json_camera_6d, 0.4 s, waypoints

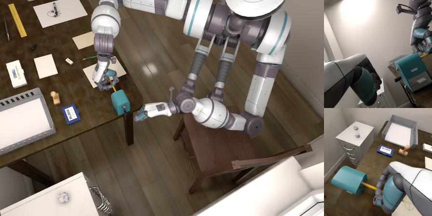R -264 -118 1244, 40 46 79, -83 54 11, 0, tips 25 45 133, 28 65 136, 9 55 82. L -123 55 1160, -73 47 50, 58 3 81, 0, tips 29 -54 100, 26 -60 154, 8 -54 93. Camera 1147, 10 -46 -88
{"right": {"position": [-0.264, -0.118, 1.244], "rotation": [0.377, 0.705, -0.601, -0.834, 0.540, 0.111], "gripper": 0.000, "thumb": [0.025, 0.045, 0.133], "index": [0.028, 0.065, 0.136], "middle": [0.009, 0.055, 0.082]}, "left": {"position": [-0.123, 0.055, 1.160], "rotation": [-0.369, -0.882, 0.294, 0.581, 0.028, 0.814], "gripper": 0.000, "thumb": [0.029, -0.054, 0.100], "index": [0.026, -0.060, 0.154], "middle": [0.008, -0.054, 0.093]}}

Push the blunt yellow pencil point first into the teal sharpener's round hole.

{"right": {"position": [-0.261, -0.113, 1.242], "rotation": [0.377, 0.705, -0.601, -0.834, 0.541, 0.111], "gripper": 0.000, "thumb": [0.026, 0.055, 0.129], "index": [0.030, 0.055, 0.130], "middle": [0.009, 0.056, 0.079]}, "left": {"position": [-0.123, 0.055, 1.160], "rotation": [-0.369, -0.882, 0.294, 0.581, 0.028, 0.814], "gripper": 0.000, "thumb": [0.029, -0.055, 0.100], "index": [0.026, -0.059, 0.154], "middle": [0.008, -0.054, 0.094]}}
